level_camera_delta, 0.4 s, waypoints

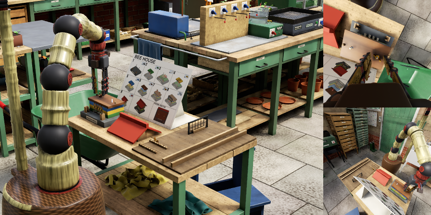R -310 818 2316, 0 100 0, -91 0 41, 40. Base. Camera 952, 0 37 93, 100 1 0

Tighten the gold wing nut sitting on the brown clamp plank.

R500506500500579500472
